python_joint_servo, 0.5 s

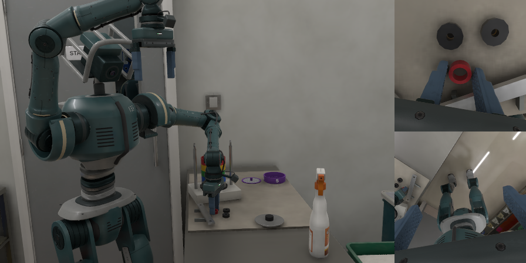R joints 156 8 -129 63 -24 106 -140, 408 -84 572, 0 0 -100, 0 -100 0, 110. L joints 35 78 -69 128 60 -72 69, 285 314 25, 0 0 -100, 27 -96 0, 34. Torso joints 490. Base. Camera 1156 -792 601, -64 75 -18, 76 64 -3
right.servo_j([2.728, 0.147, -2.253, 1.097, -0.426, 1.854, -2.444])
right.gripper.move(0.110)
left.servo_j([0.612, 1.363, -1.202, 2.243, 1.054, -1.250, 1.201])
left.gripper.move(0.034)
torso.move(0.490)
base.move(0.000, 0.000, 0.000)

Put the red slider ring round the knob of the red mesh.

right.servo_j([2.729, 0.148, -2.253, 1.098, -0.426, 1.854, -2.443])
left.servo_j([0.630, 1.391, -1.182, 2.275, 1.088, -1.272, 1.199])
left.gripper.move(0.024)
